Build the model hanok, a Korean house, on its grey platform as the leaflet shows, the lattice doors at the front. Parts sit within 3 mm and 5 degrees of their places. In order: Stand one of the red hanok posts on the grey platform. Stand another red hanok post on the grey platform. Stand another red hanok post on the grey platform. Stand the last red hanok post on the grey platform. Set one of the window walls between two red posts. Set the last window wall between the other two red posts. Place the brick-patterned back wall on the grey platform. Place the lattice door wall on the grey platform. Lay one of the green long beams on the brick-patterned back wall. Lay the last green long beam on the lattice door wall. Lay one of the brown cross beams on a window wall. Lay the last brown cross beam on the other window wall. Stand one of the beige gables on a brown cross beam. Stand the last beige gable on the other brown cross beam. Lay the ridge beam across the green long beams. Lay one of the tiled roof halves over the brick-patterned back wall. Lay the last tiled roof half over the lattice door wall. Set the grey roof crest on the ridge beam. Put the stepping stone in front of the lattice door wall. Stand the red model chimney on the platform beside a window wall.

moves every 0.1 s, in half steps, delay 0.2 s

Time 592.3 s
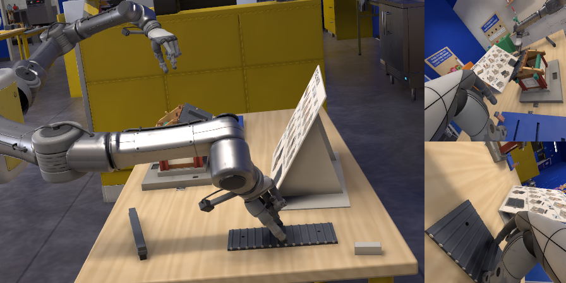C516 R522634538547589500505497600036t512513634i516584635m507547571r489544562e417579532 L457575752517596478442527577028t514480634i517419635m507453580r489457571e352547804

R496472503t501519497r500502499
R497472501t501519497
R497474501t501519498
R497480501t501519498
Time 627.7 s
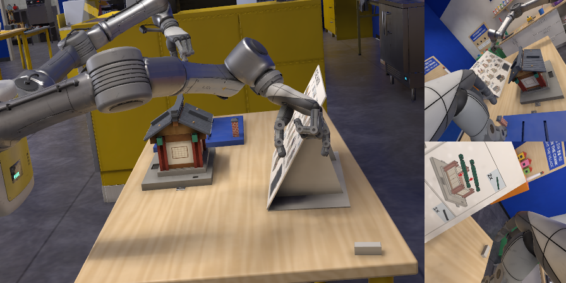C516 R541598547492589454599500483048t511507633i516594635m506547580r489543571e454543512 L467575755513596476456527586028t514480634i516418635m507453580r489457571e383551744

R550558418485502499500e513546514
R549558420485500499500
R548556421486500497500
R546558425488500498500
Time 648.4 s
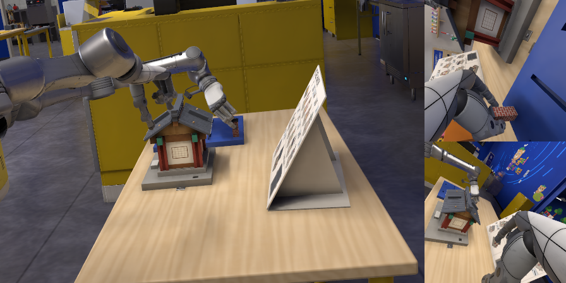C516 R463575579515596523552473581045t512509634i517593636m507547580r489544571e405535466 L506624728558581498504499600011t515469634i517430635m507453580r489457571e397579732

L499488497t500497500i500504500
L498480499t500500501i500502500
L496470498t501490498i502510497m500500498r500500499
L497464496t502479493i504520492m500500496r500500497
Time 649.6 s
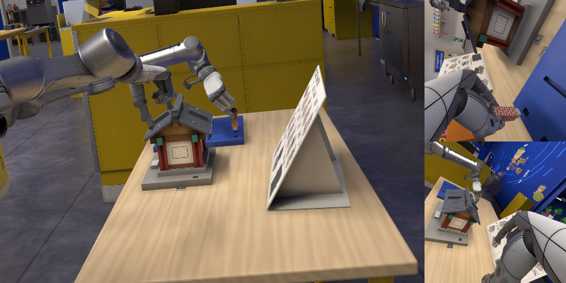C516 R463575579515596523552473581045t512509634i517593636m507547580r489544571e405535466 L506616728558581498504499600004t516465634i517435635m507453573r489457565e397574732

L492470480499492502500t503471488m500499497r500499498
L487452457497482505500t503471488
L481440433496472507500t503471488m500499498r500498499
L475434419495466509500t503471488
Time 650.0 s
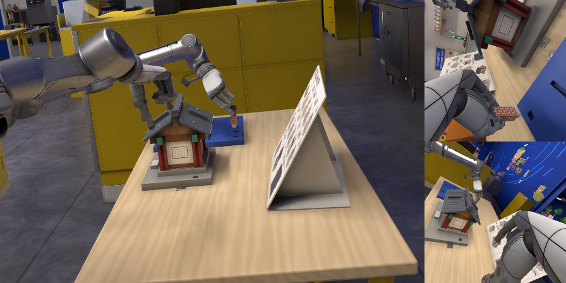C516 R463575579514596523552473581045t512509634i517593636m507547580r489544571e405535466 L505612726557582500499500600005t516465634i517435635m507452569r489455561e395573733

L475432415494466511500t503471488e469450511
L477432414493466510500t503471488
L477434415494464508500t503471488
L477436415496464507500t503471488
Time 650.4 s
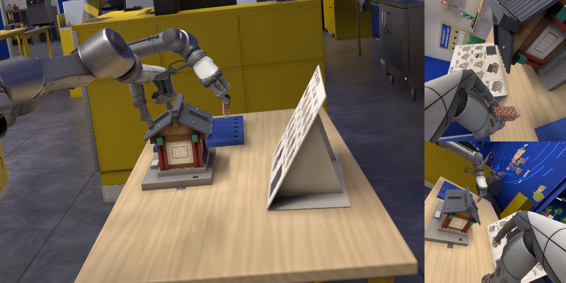C516 R463575579515596523552473581045t512509634i517593636m507547580r489544571e405535466 L500598709550586511475502597005t516465634i517435635m507452568r489453560e386564738

L477438415496464507500t503471488
L477450415497464505500t503471488
L477466415500464504500t503471488
L477472415501464503500t503471488
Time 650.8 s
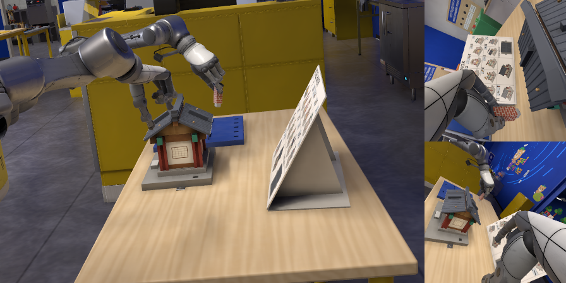C516 R463575579514596523552473581045t512509634i517593636m507547580r489544571e405535466 L495586692540589521450502586005t516465634i517435635m507452567r489453560e384556737

L477476415502464501500t503471488
L475476415502462501500t503471488e554486465
L477476415503462499500t503471488e560484459
L477484415505464498500t503471488e569488450
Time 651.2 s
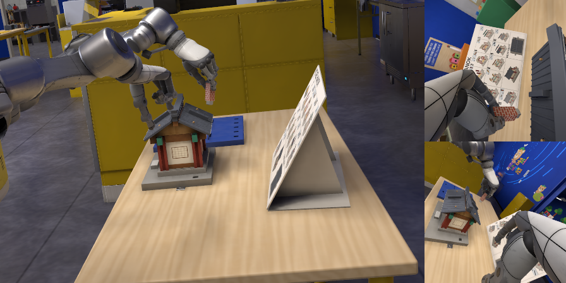C516 R463575579515596523552473581045t512509634i517593636m507547580r489544571e405535466 L490580675531589532429500570005t516465634i517435635m507452567r489453560e390553734

L477496415506464497500t503471488e574488441
L477502415506464497500t503471488e578492433
L477502415509464496500t503471488e582492421
L477504415509464496500t503471488e580488411
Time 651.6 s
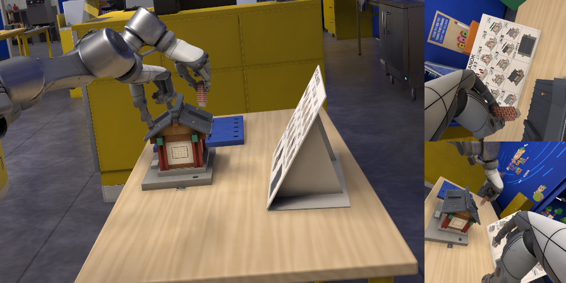C516 R463575579515596523552473581045t512509634i517593636m507547580r489544571e405535466 L485578658522588543412499548005t516465634i517435635m507452567r489453560e404550724

L477506415509464496500t503471488e575484404
L477508415512464495500t503471488e566464392
L476518420512466495500t503471488e551448389
L480546435509472496500t503471488e536454406
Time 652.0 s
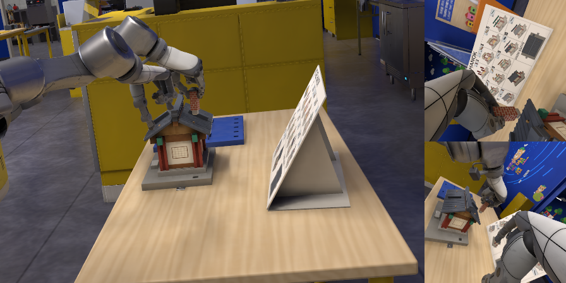C516 R463575579515596523552473581045t512509634i517593636m507547580r489544571e405535466 L480579640513584553403501523005t516465634i517435635m507452567r489453560e419547707

L486578454506482497500t503471488e524464424
L492598473504488497500t503471488e516474439
L493602483501492498500t503471488e514480444
L493600487501494498500t503471488e517500450
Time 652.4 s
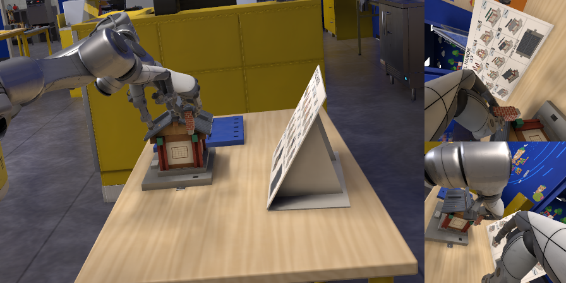C516 R463575579515596523552473581045t512509634i517593636m507547580r489544571e405535466 L476591628505580560400503505005t516465634i517435635m507452567r489453560e427537687

L494592495t503471488e521528468
L496574516t503471488e514540498
L499550536t503471488
L497534539t503471488
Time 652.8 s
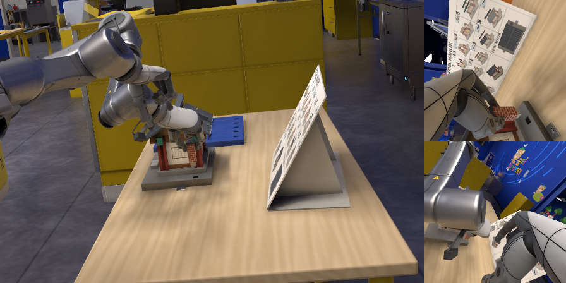C516 R463575579515596523552473581045t512509634i517593636m507547580r489544571e405535466 L475612626504579562400504501005t516465634i517435635m507452567r489453560e431537676

L497524528t503471488
L499512515500498500500t503471488
Lt503471488
Lt503471488
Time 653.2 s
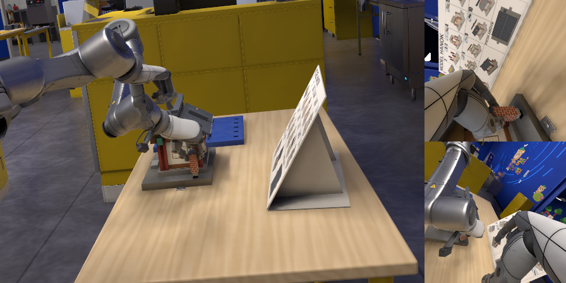C516 R463575579515596523552473581045t512509634i517593636m507547580r489544571e405535466 L475620633504579561400504501005t516465634i517435635m507452567r489453560e431542682

Lt503471488
Lt503471488
Lt503471488
L498500504t503471488
Lt503471488
Lt503471488
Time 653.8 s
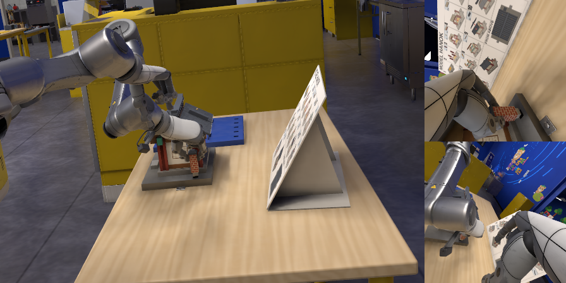C516 R463575579515596523552473581045t512509634i517593636m507547580r489544571e405535466 L476620633503579561400504500005t516465634i517435635m507452567r489453560e431542682

Lt503471488
Lt503471488
Lt503471488
L496498503500502500500t503471488
Lt503471488
L496502503502504501500t503471488
L496504503502506501500t503471488
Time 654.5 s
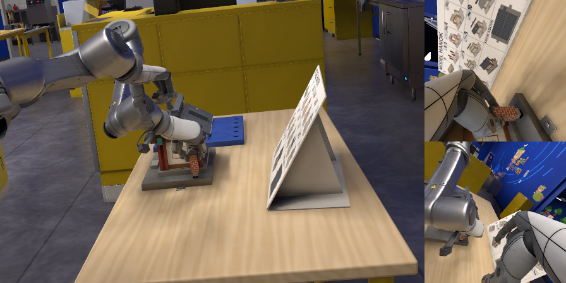C516 R463575579515596523552473581045t512509634i517593636m507547580r489544571e405535466 L476620633504579561400504501005t516465634i517435635m507452567r489453560e431543682

L497508501t503471488
L497512501t503471488
L497516501t503471488
L499516502t503471488
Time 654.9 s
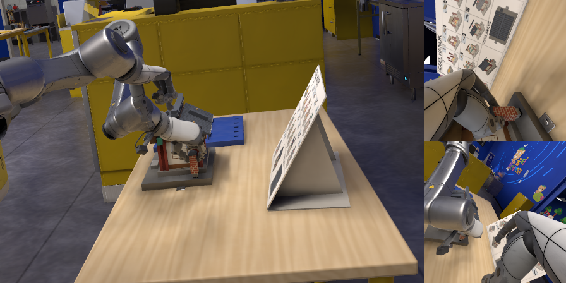C516 R463575579515596523552473581045t512509634i517593636m507547580r489544571e405535466 L475621633505578562400503504005t516465634i517435635m507452567r489453560e431543683

L499510502t503471488
Lt503471488
Lt503471488
Lt503471488
